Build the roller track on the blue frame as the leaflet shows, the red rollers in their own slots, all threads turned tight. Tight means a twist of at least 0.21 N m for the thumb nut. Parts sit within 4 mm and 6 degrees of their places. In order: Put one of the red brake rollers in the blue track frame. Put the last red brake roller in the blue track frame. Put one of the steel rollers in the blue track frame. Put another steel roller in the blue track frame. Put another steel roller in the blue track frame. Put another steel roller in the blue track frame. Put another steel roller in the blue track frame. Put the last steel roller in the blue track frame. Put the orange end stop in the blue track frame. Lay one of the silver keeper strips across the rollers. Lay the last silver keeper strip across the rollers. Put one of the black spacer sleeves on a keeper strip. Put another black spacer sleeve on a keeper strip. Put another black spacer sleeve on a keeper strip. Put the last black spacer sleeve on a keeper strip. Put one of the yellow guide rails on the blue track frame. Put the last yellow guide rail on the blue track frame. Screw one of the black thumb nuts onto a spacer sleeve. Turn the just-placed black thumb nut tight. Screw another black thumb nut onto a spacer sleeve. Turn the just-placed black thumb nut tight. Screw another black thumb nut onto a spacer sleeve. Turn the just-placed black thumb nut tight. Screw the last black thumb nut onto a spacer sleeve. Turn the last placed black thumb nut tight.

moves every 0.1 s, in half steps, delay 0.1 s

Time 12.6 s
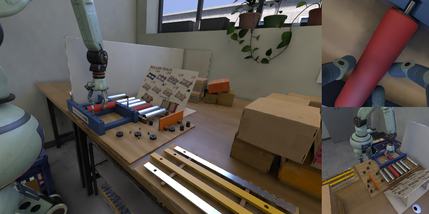C520 R423570440499600499427500568043t500463647i520516644m480517644e414428405

hold
R500484500t500502499
R500464500
R500436500
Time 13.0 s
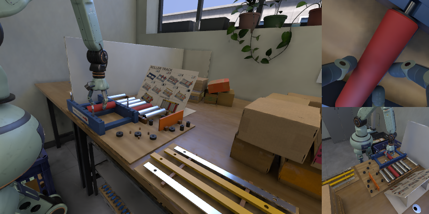C520 R423568440499600499427500568042t500465647i520516644m480517644e414427404

R506420502t500499500i506502501m494502501
R527424514t500498500i508502502m491502502
R556442526i509502502m491501502
R579470536t500499501i506501502m494500502
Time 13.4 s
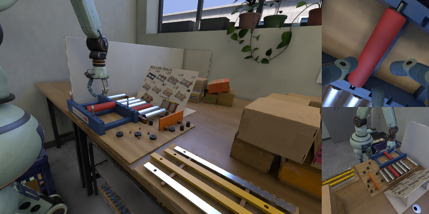C520 R427552442499600500427500568049t500465646i526518645m474518645e413418394

R591492543i504500501m496500501
R598500546
R600502545
R598502544501500498500
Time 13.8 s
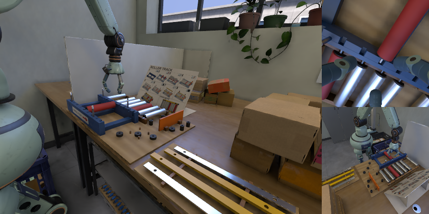C520 R447549451499600499427500568055t500464647i530518646m470518646e422425398

R595504544
R592518544
R583534540
R557556527
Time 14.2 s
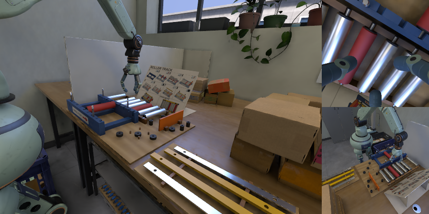C520 R468552460499600499427500568055t500464647i531518646m469518646e432438404

R532570515502498497500
R513560505
R503542502501500498500
R499520502
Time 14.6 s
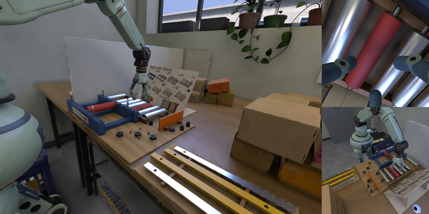C520 R474564463500600500426500567055t500464647i531518646m469518646e437448408

hold
R498500499
hold
R500502500
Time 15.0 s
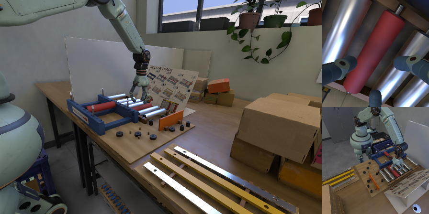C520 R474566463500600500426500568055t500464647i531518646m469518646e436448408

R500514500
R501528498
R503540500
R503542500
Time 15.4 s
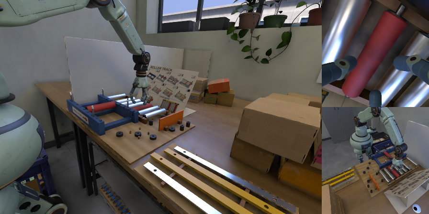C520 R474570463500600500426500568055t500464647i531518646m469518646e438452409

R500538500
R500528500t500506499i495497500m504497500
R499516502i491495500m509495500
R498506503t500501499i497498500m503498500
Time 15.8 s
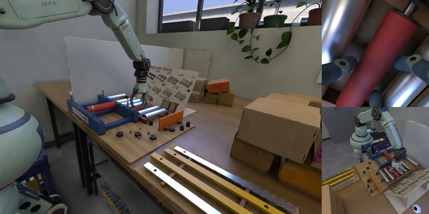C520 R475577463500600500426500568052t500466647i529517646m471517646e439456411

Rt500506498i495497498m505497498
Rt500512496i490493495m510493495
Rt500516495i486491493m514491493
hold
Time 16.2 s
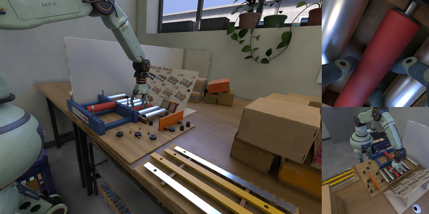C520 R474578464500600500426500568044t500466646i523515645m476515645e438456411

Rt500517495i490491495m511491495
R500498500t500518495i493491497m508491497
Ri494491497m507491497
hold
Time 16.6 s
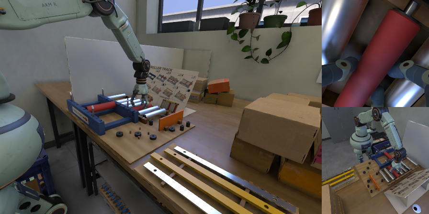C520 R474578464500600500426500568038t500467647i519515644m481515644e439456411

hold
R500498500t500517494i494490496m506490496
hold
Ri495489496m505489496
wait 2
R500482500
R500462500
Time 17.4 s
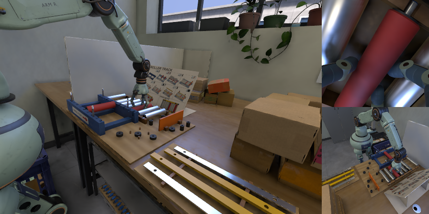C520 R474577464500600500426500568038t500467647i519515644m481515644e438455411

R500436500i495488497m504488497
R498416499
R497402495
R493402487
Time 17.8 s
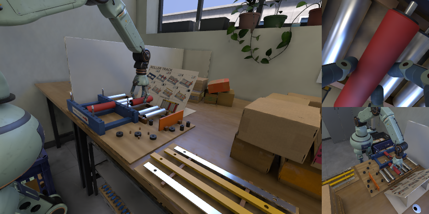C520 R474560463500600500426500568038t500466647i519515644m480514644e435444406

R478420460
R463448433i497488497
R453472417
R448490411
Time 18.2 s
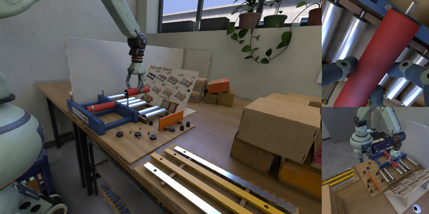C520 R468548453500600501426500568038t500466647i519514644m480514644e431432399

R446498407
R447500408i492492495m509492495
R449498407
R451500411
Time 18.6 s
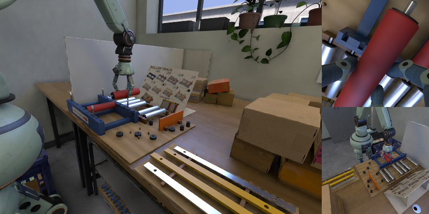C520 R455548431500600501426500568038t500466647i518515644m482515644e424417386

R456512423
R464526439m507491496
R478544463
R491554485
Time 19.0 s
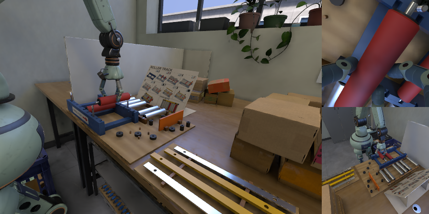C520 R448553417500600500426500568037t500467647i518515644m482515644e423415384

R498550496
R500536500i494490496m506490496
R500518500
hold
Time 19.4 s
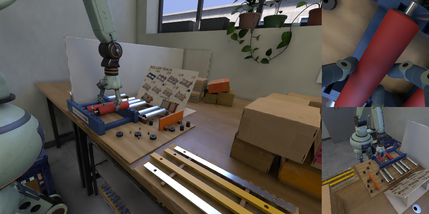C520 R447562417500600500426500568037t500467647i518515644m482515644e426420389

hold
R501506498496500505500
R504514501491500508500
R508514503
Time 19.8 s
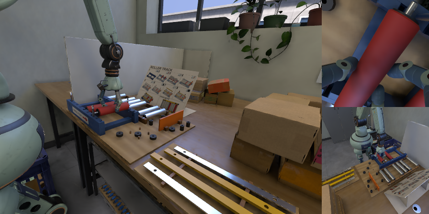C520 R448563417497600497426500568037t500467647i518515644m482515644e428422390

R508508506
R502508504502500497500i495489496m505489496
R499510502505500497500
R498512499505500497500
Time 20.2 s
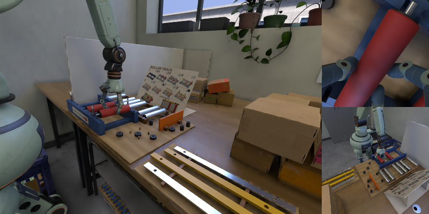C520 R448566418498600498426500568037t500466647i518515644m482515643e429424392

R498514496502500497500
R498516496i493492496m507492497
R498516499t500513496i495494497m505494497
Rt500504499i498498499m502498499
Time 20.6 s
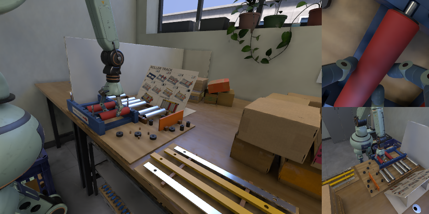C520 R448569417499600499426500568037t500467647i518515644m482515644e430425393

Rt500499500i501500500m499500500
Rt500497500i503501500m497501500
Rt500497500
hold
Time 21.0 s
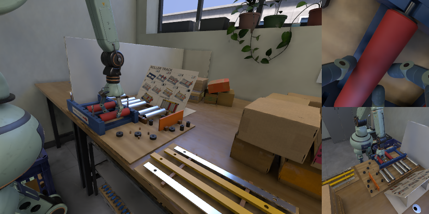C520 R448570417499600499426500568043t500463647i520516644m480516644e430426393

hold
Rt500502500i501500500
hold
hold
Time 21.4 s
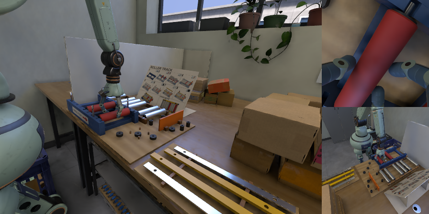C520 R448570417499600499426500568044t500464647i521516644m479517644e430426393

hold
hold
Rt500501499
R500502500
Rt500502499
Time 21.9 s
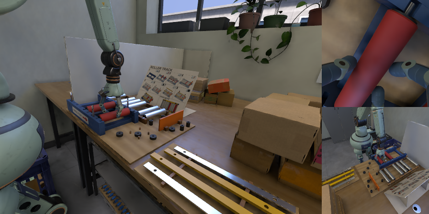C520 R448570417499600499426500568043t500464646i521517644m479517644e430426393

hold
hold
R500486500t500501500
R500466500
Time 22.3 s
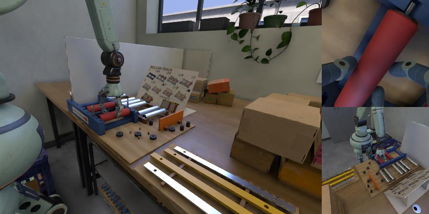C520 R448569417499600499426500568043t500465646i521517644m479517644e430425393

R500440500
R499422504t500499500i506502501m494501501
R495424526i508502502m492501502
R486440550502500501500i508501502m492501502
